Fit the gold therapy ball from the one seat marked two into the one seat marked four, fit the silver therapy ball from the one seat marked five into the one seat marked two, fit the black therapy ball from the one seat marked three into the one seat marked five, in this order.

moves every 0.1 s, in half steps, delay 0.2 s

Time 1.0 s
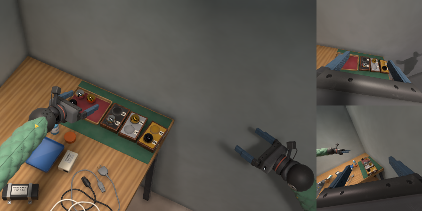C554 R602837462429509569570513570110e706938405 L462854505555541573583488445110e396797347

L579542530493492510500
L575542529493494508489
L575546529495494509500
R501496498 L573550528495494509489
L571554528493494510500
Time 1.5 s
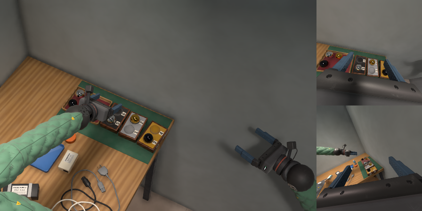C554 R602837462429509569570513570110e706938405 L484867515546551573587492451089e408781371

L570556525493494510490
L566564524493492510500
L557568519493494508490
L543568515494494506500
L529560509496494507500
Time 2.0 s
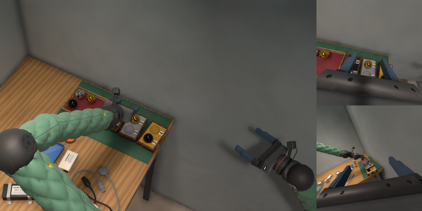C554 R602837462429509569570513570110e705938405 L502884523536560572590497457059e427770399

L516544503496496505500
L507528498499498504500
L501516496
L501504498499500502500
hold
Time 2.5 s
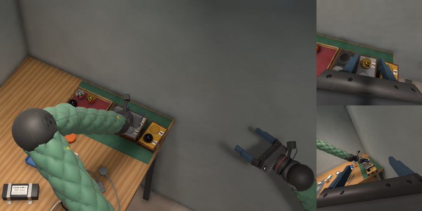C554 R602837462429509569570513570110e705937405 L508898525530564571592500461058e437770416

hold
L501498498
hold
hold
hold
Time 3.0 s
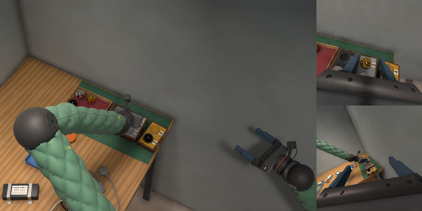C554 R602837462429509569570513570110e705937405 L508898525530565570592500461058e438770417

L502494494
L502492494
hold
hold
hold
L501510498500504500500
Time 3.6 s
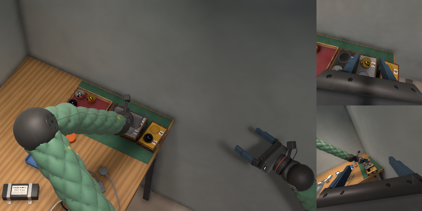C554 R602837462429509569570513570110e705937405 L508898525530565570592500461058e438770416

L500524500500510500500
L499536504501512498500
L503540505501512498500
L505536506500508500500
L505528504
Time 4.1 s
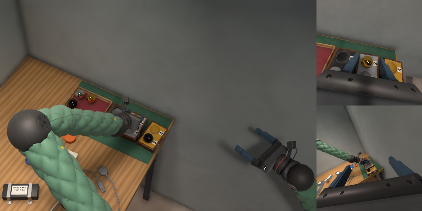C554 R602837462429509569570513570110e705937405 L508904526535564568589500454058e432777419

L506518502
L504508501
L501502498
hold
L501496498
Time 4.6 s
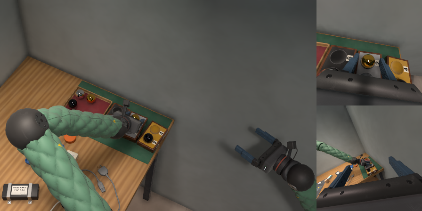C554 R602837462429509569570513570110e706937405 L509911527536565567588500452058e429784425

L502496499500500500470
hold
L501496498
hold
hold
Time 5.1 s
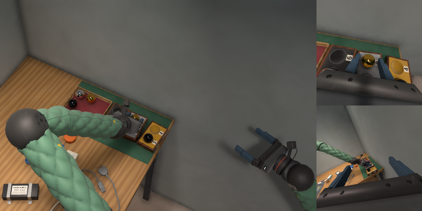C554 R602837462429509569570513570110e705937405 L509911527536565567588500452041e429784425

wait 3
L501474496
L509454492500502500500
L531444480500506500500
L552450466500510500500
L567470460500512500500
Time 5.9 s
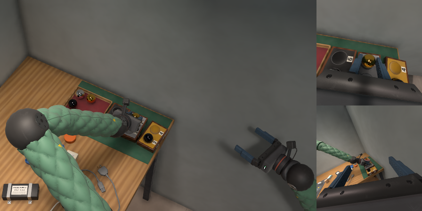C554 R602837462429509569570513570110e705937405 L509907527537565567588500452039e430780422

L571490459499514502500
L559502466499512502500
L546502472500508500500
L529502480
L514500488
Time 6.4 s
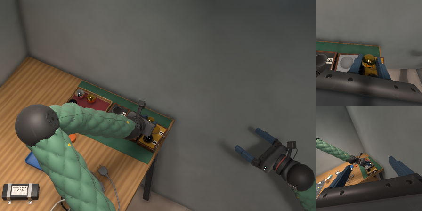C554 R602837462429509569570513570110e705937405 L525901518543566562582500443039e438774422

L506498494502502501500
hold
hold
hold
L502512499501500498500
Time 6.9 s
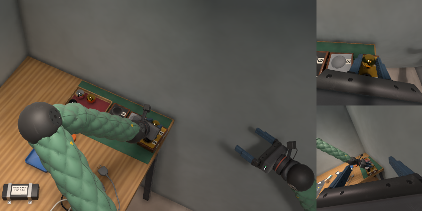C554 R602837462429509569570513570110e705937405 L529903515544565561581501441039e439774424

L506530502499500498500
L503536503
L502526501
L501514498
L501506496502500501519
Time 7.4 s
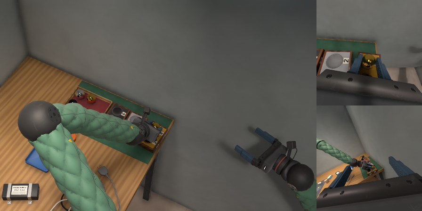C554 R602837462429509569570513570110e705937405 L530909516545566561581499441039e438779429

hold
hold
hold
hold
hold
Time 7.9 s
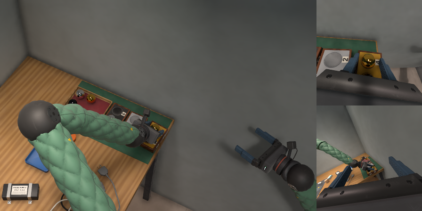C554 R602837462429509569570513570110e705937405 L530911516545565561581500441058e437782431

L495476494
L485456493500498500500
L461448497500494500500
L435454501500490500500
L414464509500486500500
L406478515500482500500
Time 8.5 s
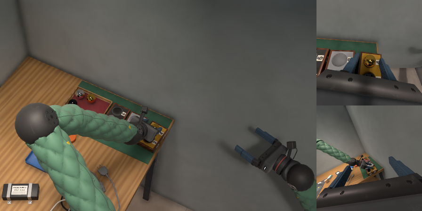C554 R602837462429509569570513570110e705937405 L526905515544565562582500443058e436777423

L403486516500480500500
L401492516499480502500
L406494515501480502500
L414496514501484502500
L432498511500488500500
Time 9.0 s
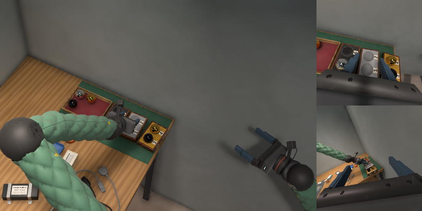C554 R602837462429509569570513570110e705937405 L500899519534565568590499456058e429774409

L448500507500492500500
L468500503
L483500501
L494498498502498501500
hold
